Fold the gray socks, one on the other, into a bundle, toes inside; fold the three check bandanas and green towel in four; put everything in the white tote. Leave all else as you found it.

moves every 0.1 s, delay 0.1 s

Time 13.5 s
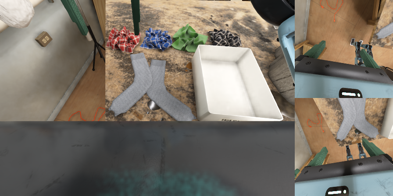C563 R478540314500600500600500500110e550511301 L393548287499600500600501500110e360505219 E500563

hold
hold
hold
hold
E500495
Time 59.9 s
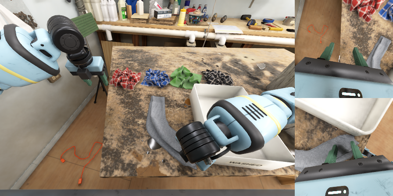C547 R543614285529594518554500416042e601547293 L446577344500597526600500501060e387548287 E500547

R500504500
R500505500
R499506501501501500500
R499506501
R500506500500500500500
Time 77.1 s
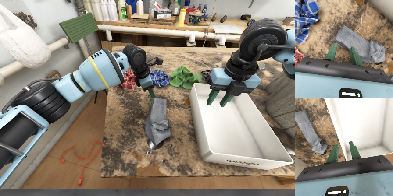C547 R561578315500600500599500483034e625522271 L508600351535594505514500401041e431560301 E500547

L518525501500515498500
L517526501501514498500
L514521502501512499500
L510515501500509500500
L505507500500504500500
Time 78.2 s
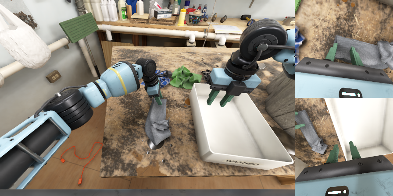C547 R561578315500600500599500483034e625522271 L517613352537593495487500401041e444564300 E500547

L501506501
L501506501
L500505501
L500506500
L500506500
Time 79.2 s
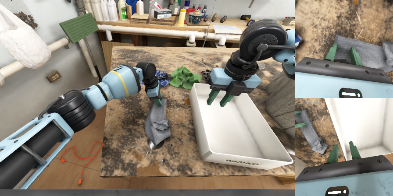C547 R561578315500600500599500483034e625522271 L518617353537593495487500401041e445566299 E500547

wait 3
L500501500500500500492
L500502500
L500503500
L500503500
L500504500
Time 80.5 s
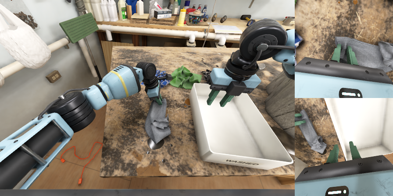C547 R561578315500600500599500483034e625522271 L518617353538592495487500401019e445566299 E500547

hold
L499505500499500501495
hold
L500504500500500501497
hold
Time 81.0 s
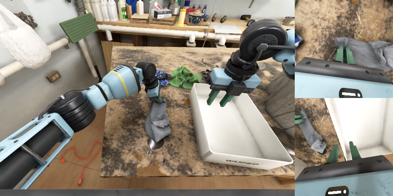C547 R561578315500600500599500483034e625522271 L518617353538593495487500401006e445566299 E500547

hold
hold
hold
L499505499
hold
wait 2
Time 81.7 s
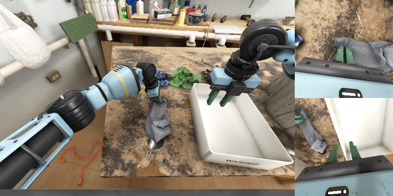C547 R561578315500600500599500483034e625522271 L518617353538593496487501401006e445566299 E500547

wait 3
L500504500
hold
hold
L499497500501500500500
L499493498502499501500
L499487497503499501500
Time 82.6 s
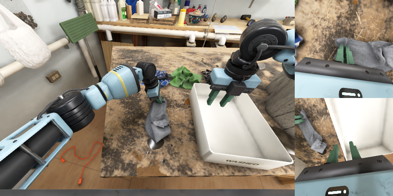C547 R561578315500600500599500483034e625522270 L518616353537593497488502401006e443566299 E500547

L499482496504499502500
L498481495505498501500
L499482494506498501500
L498483492507498500500
L498483489508497500500
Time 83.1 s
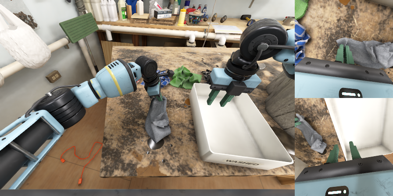C547 R561577315500600500599500483034e625522270 L517606350535593508491512401006e436563300 E500547

L498484487509497500500
L498484486509497500500
L498487485508497500500
L498489484508497500500e484495499
L498492484509497500500
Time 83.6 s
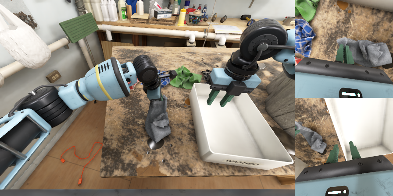C547 R561578315500600500599500483034e625522271 L516598342534590526497529404005e426562300 E500547

L498495484509497500500
L499499483509497500500
L498501483510496500500
L498502482510496500500
L499503482510496501500
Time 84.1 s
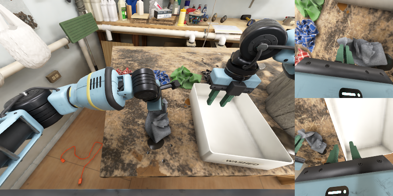C547 R561578315500600500599500483034e625522271 L515598333532584544503546411005e422563299 E500547

L499504482510496501500
L499505481510496501500
L499505482510496501500
L499505483511496501500
L500506484510496500500
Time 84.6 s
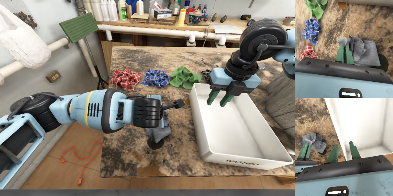C547 R561578315500600500599500483034e625522271 L514600324527575560508561421005e423566298 E500547

L500507484509496501500e509506500
L499509485509497502500
L500511486509497502500
L500513487508496501500
L500514488508496501500
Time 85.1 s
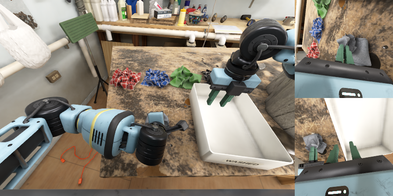C547 R561578315500600500599500483034e625522271 L514605316520563575512574434005e429571297 E500547

L500512490507497501500
L501508493505498501500
L500505496503499501500
hold
hold
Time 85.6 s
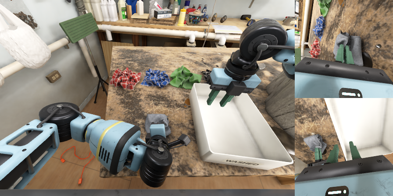C547 R561578315500600500599500483034e625522271 L514609312517557581513580441005e433575296 E500547

hold
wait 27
L501499497
L502499494
L504500491
L504500489500500499500
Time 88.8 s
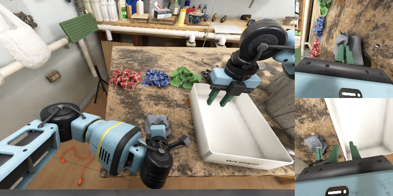C547 R561578315500600500599500483034e625522271 L514609311517557581513580441005e435576296 E500547

L503502489
L503504489
L503505491e507502499
L501504494
L500502498
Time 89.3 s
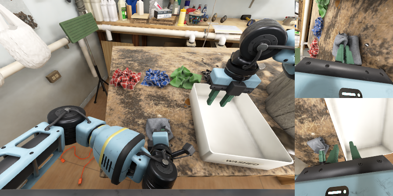C547 R561578315500600500599500483034e625522271 L516610305518556581513580441005e438577295 E500547

hold
hold
L501499499501500500531
L501498498
L500497497
L500497498
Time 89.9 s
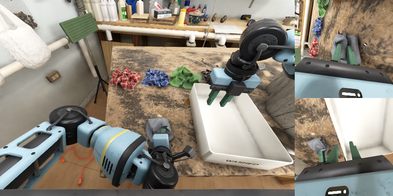C547 R561578315500600500599500483034e625522271 L516610304518556581513580442033e439578295 E500547

L500498499
hold
hold
hold
L498492491497500501500
L496483483494499501500
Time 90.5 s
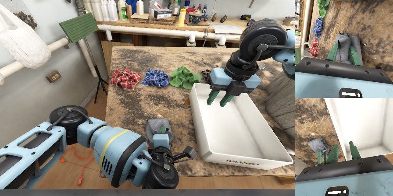C547 R561578315500600500599500483034e625522271 L516609304517556581513580442036e439577295 E500547

L494477481491498500500e505496502
L491476485489496500500e504476510
L487478493488494499500e500463514
L484481499489491498500e494466511
L481484503489489498500e487477507
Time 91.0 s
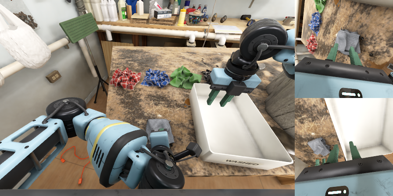C547 R561578315500600500599500483034e625522271 L511597296513570570519568429036e439566300 E500547

L479484506489489498500e483482505
L477486508489489498500e478480504
L476487509489489497500e475474503
L476487510489489497500e470469502
L475489510488490498500e468469500
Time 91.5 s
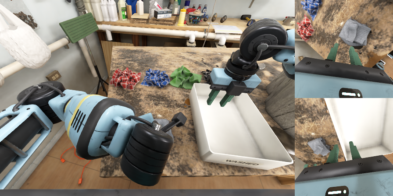C547 R561578315500600500599500483034e625522271 L499589300504583556537551422036e427553302 E500547

L474489510489490498500e467468497
L473491510489489497500e467469493
L474491510491488496500e466474491
L474492510492488496500e468487490
L474493511493487495500
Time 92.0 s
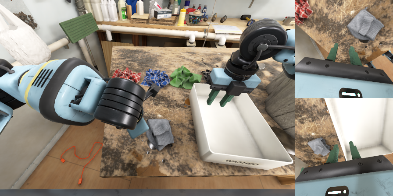C547 R561578315500600500599500483034e625522271 L485584305499592540555534424036e409540298 E500547

L473492513495487494500
L472492514495486494500
L471493514495486495500
L470494514495487495500
L470494515496487495500
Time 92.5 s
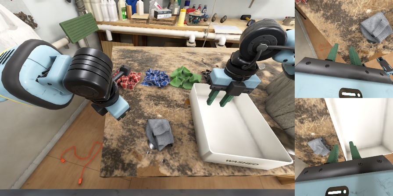C547 R561578315500600500599500483034e625522271 L470580312501595530576519438036e393541291 E500547

L469494516496486495500
L468495516495486494500
L467496518495487494500
L468497517496487495500
L473498514497489496500e485498486
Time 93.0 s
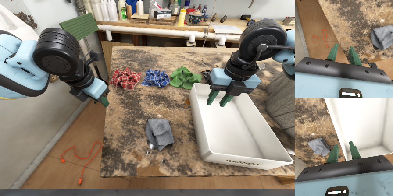C547 R561578315500600500599500483034e625522271 L453577321505597522590505457036e380543281 E500547

L480499511497492497500
L490499506
hold
hold
R492501501500499500492
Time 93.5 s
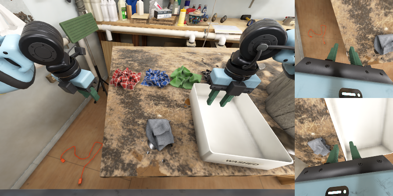C547 R561578315500600500599500483034e625522271 L446577324507598519594500466036e377542278 E500547

R483501502500497500500 L500500500
R476502504500496500500
R472504504500496500500
R471506504500495500500
R472507503500495500492
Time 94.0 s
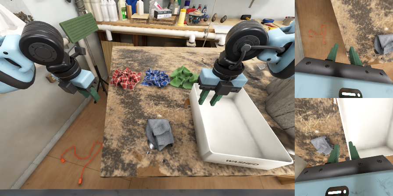C547 R550579316500600499599500489026e616521279 L446577324506598519594501466036e377542278 E500547

R473508503500495500500e479497516
R473510503500495500492
R474510502501495500500
R475511502501496500496
R476512502500496501500
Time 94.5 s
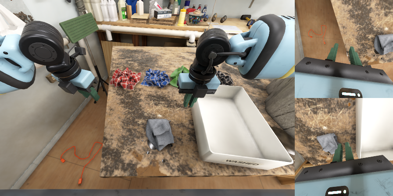C547 R536584318501600500600499498004e605522287 L446577324506598519594501466036e377542278 E500547

R477513501500495501497
R478513501500495500500
R478513501500495500500
R479514501500495500500
R480515500501494500500e481504509
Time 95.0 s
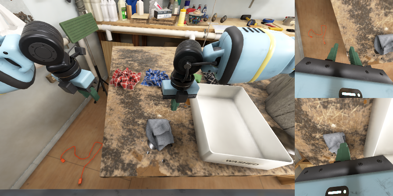C547 R523591319500600500600500507000e595525294 L446577324506598519594501466036e377542278 E500547

R479517499500493500500e480506509
R479518499500492500500e480509509
R480520500500492500500e482511508
R484525498500493500500e484513507
R489525498501494501500
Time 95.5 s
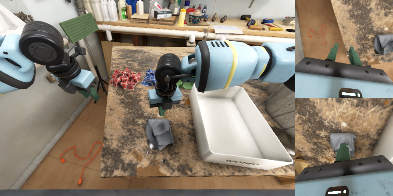C547 R513601318500600500598500521000e584530298 L446577324506598519594501466036e377542278 E500547

R495526496500495501500
R500520491500497500500
R504513486
R507505479
R509500474
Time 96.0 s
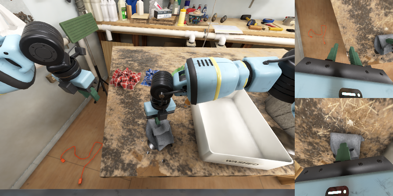C547 R512612313500600500596500526000e585535299 L446577324506598519594501466036e377542278 E500547

R510498473
R510499473
R509500473e511494496
R509499473
R508496477
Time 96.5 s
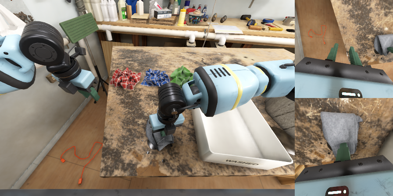C547 R517611299500600500596500526000e591533297 L446577325506598519594501466036e377542278 E500547

R506493482
R502487491500501500500
R498483500500503500500
R495478507499503500500
R493474511499502500500
